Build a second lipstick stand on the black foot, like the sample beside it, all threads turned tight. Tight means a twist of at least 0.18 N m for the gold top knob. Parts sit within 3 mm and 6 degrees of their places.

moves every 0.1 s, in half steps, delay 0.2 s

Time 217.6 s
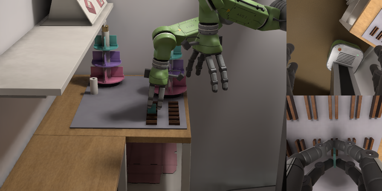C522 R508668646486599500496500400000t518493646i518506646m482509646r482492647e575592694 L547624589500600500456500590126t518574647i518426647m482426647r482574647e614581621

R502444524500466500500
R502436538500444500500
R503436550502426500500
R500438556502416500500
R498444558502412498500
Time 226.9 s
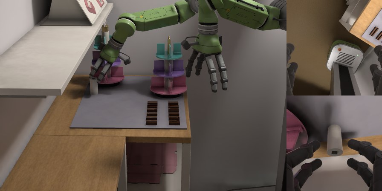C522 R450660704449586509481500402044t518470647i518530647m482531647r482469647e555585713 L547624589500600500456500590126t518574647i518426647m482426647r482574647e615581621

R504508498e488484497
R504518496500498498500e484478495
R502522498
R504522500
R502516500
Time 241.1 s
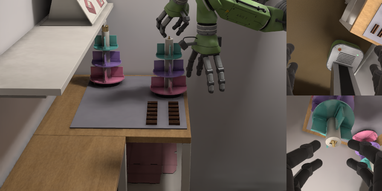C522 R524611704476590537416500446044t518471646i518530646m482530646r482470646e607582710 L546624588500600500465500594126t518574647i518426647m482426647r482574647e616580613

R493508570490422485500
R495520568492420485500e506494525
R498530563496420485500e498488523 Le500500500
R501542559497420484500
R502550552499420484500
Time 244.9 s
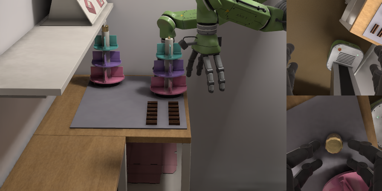C522 R525674733500600500592500460043t518471646i518530646m482530646r482470646e598591722 L546624588500600500465500594126t518574647i518426647m482426647r482574647e616580613

Rt500502500i500498500m500499500r500501500
Rt500507497i500489496m500489496r500511496
Rt500518492i500473487m500475488r500525488
Rt500529486i500460477m500461478r500539478
Rt500528486i500461478m500470482
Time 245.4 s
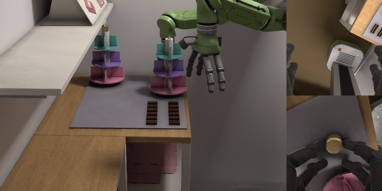C522 R525674733500600500592500460024t518480645i518520645m482512643r482488643e599591722 L546624588500600500465500594126t518574647i518426647m482426647r482574647e616580613

Rt500530485i500459477m500475486r500525485
Ri500460477m500476486r500524486
Ri500460478
Rt500528486i500461478m500477486r500523486
Rt500527487i500462480m500479488r500522487
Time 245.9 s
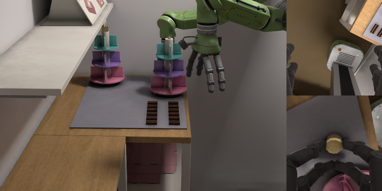C522 R525674733500600500592500460022t518482645i518519645m482505640r482495641e599591722 L546624588500600500465500594126t518574647i518426647m482426647r482574647e616580613

R502492500t500525488i500463481m500480489r500520488
R500480502500498500500i500464482m500481490r500519489
R502464510500492500500t500524489i500465482
R503446522498482500500i500465483m500482490r500518490
R504422526498466500500t500523490
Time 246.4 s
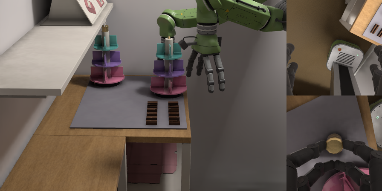C522 R524672734500600500592500461022t518482645i518520646m482505641r482495641e599590722 L545624588500600500465500594126t518574647i518426647m482426647r482574647e616580613

R504398526498448500500i500466483m500483490
R506382515498432500500i500467484r500517491
R508376497500422498500t500523490m500484491
R509378478502418498500t500522490i500468485r500516491
R508388462502416498500i500469485m500485492e498462490
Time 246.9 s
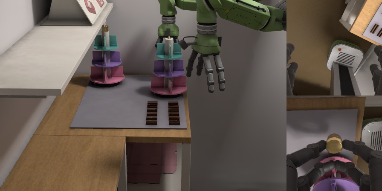C522 R525648739499600498600501503022t518481646i518520646m482505641r482495641e601583723 L546624588500600500465500594126t518574647i518426647m482426647r482574647e616580613

R506398450500416500500t500521491i500469486m500486492r500515492e496480488
R505406442500416500500i500470486e494486487
R506418438500416500500m500486493r500514492e492486485
R506432436502416498500e487486484
R506446434500416498500e487488484
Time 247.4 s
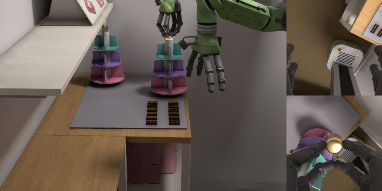C522 R527619726500600499566501576022t518481646i518520646m482505641r482495641e602574720 L545624588500600500465500594126t518574647i518426647m482426647r482574647e616581613

R506458434500416500500e491488483
R506474436500420500500e496490485
R507490442500428500500e500488486 Le498502500
R506500450498442498500t500520491i500471487m500487493r500514493
R506506463498460498500
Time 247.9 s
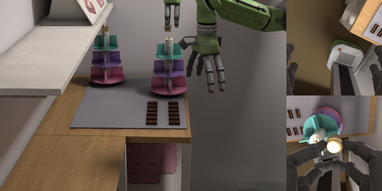C522 R528610711500600501505499600022t518481646i518520646m482505641r482495641e601572716 L546624588500600500465500594126t518574647i518426647m482426647r482574647e616581613

R504506477498476500500
hold
hold
R502498502500500500500
hold
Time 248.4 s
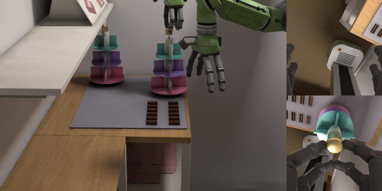C522 R528611704500600500479500598022t518481646i518520646m482505641r482495642e601571714 L545624588500600500465500594126t518574647i518426647m482426647r482574647e616581613

hold
R504504501
R504510501
R504514501
R502512502
R502510502
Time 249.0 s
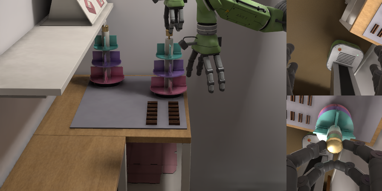C522 R529613704501600500478500598022t518481646i518520646m482505641r482495642e602572714 L546624588500600500465500594126t518574647i518426647m482426647r482574647e616581613

R502508502500502502500
R502504502
hold
hold
hold
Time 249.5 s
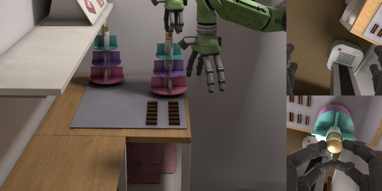C522 R529615704500600500479500598022t518481646i518520646m482505641r482495642e602574714 L545624588500600500465500594126t518574647i518426647m482426647r482574647e616581613

hold
hold
hold
hold
hold
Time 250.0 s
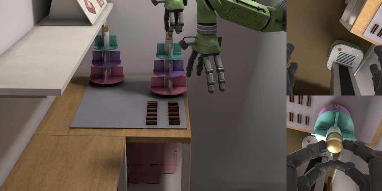C522 R529615704500600500479500598022t518481646i518520646m482505641r482495642e602574714 L545624588500600500465500594126t518574647i518426647m482426647r482574647e616581613

hold
hold
hold
hold
hold
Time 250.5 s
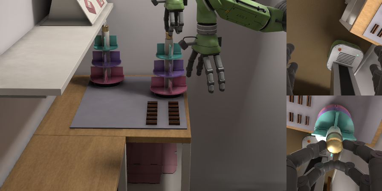C522 R529615704500600500479500598022t518481646i518520646m482505641r482495642e602574714 L545624588500600500465500594126t518574647i518426647m482426647r482574647e616581613

hold
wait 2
R504500499500504500500
R503500495500530500500
R503500491500560500500
R500500488500588500500
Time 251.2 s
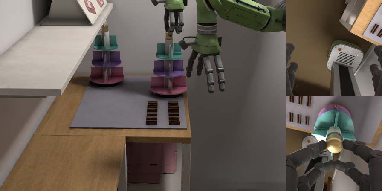C522 R529615704500600500480500598022t518481646i518520646m482505641r482495642e602574714 L545624588500600500465500594126t518574647i518426647m482426647r482574647e616581613

R498500486500606500500e487512494
R494500487500614500500e487502494
R492500487500618498500e487492496 Le498502500
R488500490500618500500e483494497
R487500494500618500500e483496497
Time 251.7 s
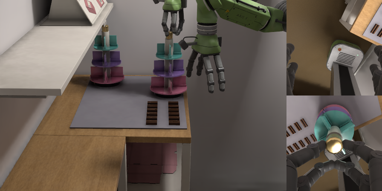C522 R528615701500600500555500583022t518481646i518520646m482505641r482495642e600577713 L546624588500600500465500594126t518574647i518426647m482426647r482574647e616581613

R486500498500616500500e484496499
R486500500500616500500e486492498 Le498502500
R486500504500618500500e486494500 Le500494500
R487500508500618500500e484498501
R488500512500618500500
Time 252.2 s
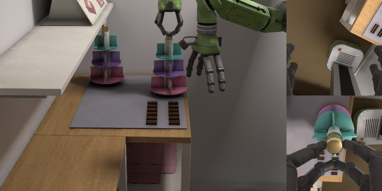C522 R523615699500600500598500483022t518481646i518520646m482505641r482495642e596574712 L546624588500600500465500594126t518574647i518426647m482426647r482574647e616581613

R490500514500616500500
R495500517500616500500
R497500519500616500500
R501500518500618500500
R505500519500618500500
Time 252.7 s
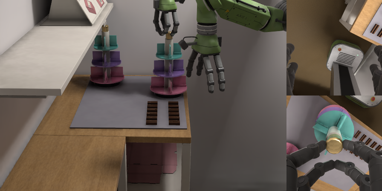C522 R520615702501600500533500406022t518482646i518520646m482505641r482495642e592578713 L545624588500600500465500594126t518574647i518426647m482426647r482574647e616581613

R507500519500616500500
R511500517500616500500
R514500514500616500500
R518502511500618500500
R520502509500618500500
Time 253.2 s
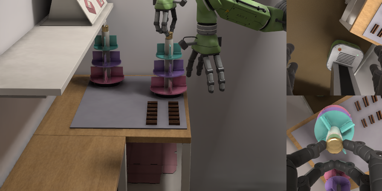C522 R521615706500600499434500425022t518482646i518520646m482505641r482495642e593580714 L546624588500600500465500594126t518574647i518426647m482426647r482574647e616581613

R521500505500616500500
R520500501502616498500
R520500499500614498500
R517502495500600500500
R514502496500578500500
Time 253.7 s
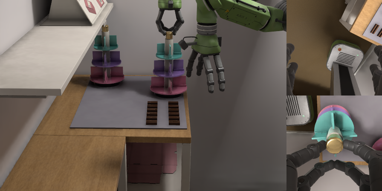C522 R525615708500600500402500520022t518482645i518520646m482505641r482495642e597580715 L546624588500600500465500594126t518574647i518426647m482426647r482574647e616581613

R510500498500546500500
hold
hold
hold
R502498502
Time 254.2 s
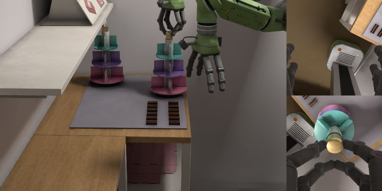C522 R527615707499600500422500563022t518482645i518520646m482505641r482495642e599581715 L545624588500600500465500594126t518574647i518426647m482426647r482574647e616581613

R502496502
hold
R502496502500500500500
hold
hold
R502498502500500500500t500515494i500477491m500490495r500511495
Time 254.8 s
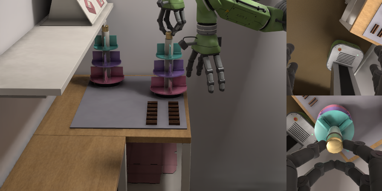C522 R527615707500600500422500563022t518482646i518520646m482505641r482495642e599580715 L545624588500600500465500594126t518574647i518426647m482426647r482574647e616581613

R502502502500494498500t500505498i500492497m500496498r500504498e496492501
R499502504500468498500t500499500i500501500m500501500r500499500
R495502507500438500500t500499500i500501500m500501500r500499500
R489502506500410500500t500498500i500501500m500502500r500498500
R485500504500390500500t500498500i500502500m500502500r500498500
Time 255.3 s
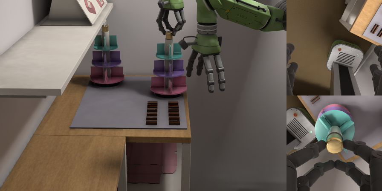C522 R526615707501600500410501544026t519480646i518522646m482507642r482493642e598578715 L546624588500600500465500594126t518574647i518426647m482426647r482574647e616580613

R484498501498380500500t500494500i500505500m500508501r500492501
R486498498498380500500t500493500i500505500m500514503r500486503
R487498494498380500500t500496500i500503500m500514503r500486503
R488498490500380502500t500500501m500511503r500489503
R490498485500380502500m500507502r500493502
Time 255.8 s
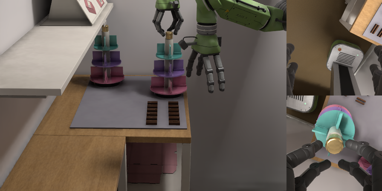C522 R522615707501600500417501444039t519472646i518527646m482519644r482481644e596573715 L545624588500600500465500594126t518574647i518426647m482426647r482574647e616580613

R494498485498380500500
R497498482498380500500e493494495
R501500482498380500500e497502494
R505500483500378500500r500499500e499504494
R508498485500378500500e503500495
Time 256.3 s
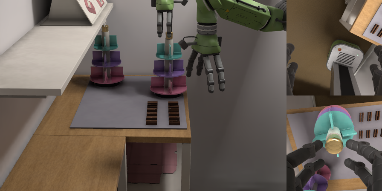C522 R520615703501600500511500401037t519474647i518527646m482526646r482475646e594570713 L546624588500600500465500594126t518574647i518426647m482426647r482574647e616581613

R512500486498380500500e508504497
R516498487498380500500e510504498
R519498491498380500500e512506498
R519498495500380500500e512506500
R520498499500378500500e514508502
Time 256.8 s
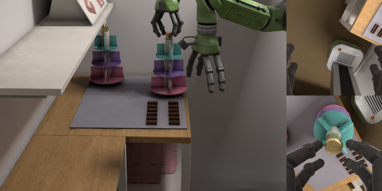C522 R523615699501600500593499464037t519474647i518527646m482526646r482474646e596570712 L546624588500600500465500594126t518574647i518426647m482426647r482574647e616581613

R521498503498378500500e514506502
R519500507498380500500e513508504
R518500511500380500500e513506504
R514498514500380500500e511504504
R513498516498382500500e507502505
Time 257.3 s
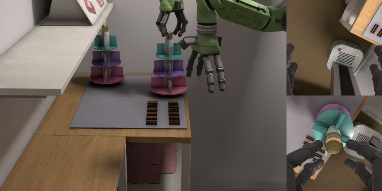C522 R527615700501600500575499566037t519474647i518527646m482526646r482474646e601572713 L546624588500600500465500594126t518574647i518426647m482426647r482574647e616581613

R508500515498396500500e505506505 Le498498500
R504500514500418500500t500503499i500498500m500498500r500502500e503498504
R503498508500452500500t500506499i500492500m500493500r500508500e500494502
R503500504500482500500t500505500i500489500m500490500r500510500e500496500
Rt500504500i500496500m500496500r500505500
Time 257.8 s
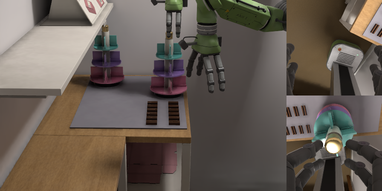C522 R529615703501600500504500600032t519477646i518525646m482524646r482476646e602572714 L546624588500600500465500594126t518574647i518426647m482426647r482574647e616580613

Rt500499500m500496500r500505500
Rt500506498i500491497m500493498r500508497
Rt500518493i500473489m500476490r500524489
Rt500529486i500460478m500465479r500535478
R502498500500504500500t500530485i500459476m500469480r500531480
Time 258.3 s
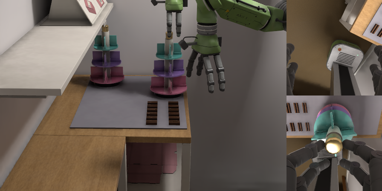C522 R529615703501600500503500600024t519479646i518520646m482511644r482490643e602572714 L546624588500600500465500594126t518574647i518426647m482426647r482574647e616580613

R501498496500530500500t500529486i500460477m500475484r500524485
R500498490500560500500t500527487i500462479m500477486r500522487
R498498488500588500500t500526488i500463481m500478488r500521489
R494498487500608500500i500464481m500480488r500520489
R490500487502616500500t500524489i500465482m500480489r500519490e483506495
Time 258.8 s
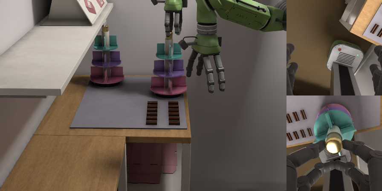C522 R528615702501600500540500592022t518481646i518519646m482505641r482495641e601574714 L546624588500600500465500594126t518574647i518426647m482426647r482574647e616580613

R488500490502616500500t500523490i500466483m500481489r500518490e483496495
R487498492500616500500i500467484m500482490r500517491e485492496
R485498496500618500500t500522491i500468485m500483491r500516491e483494497
R484500501500618500500i500469485m500484491r500516492e484494499
R485500504502618502500t500521491r500515492e484498499
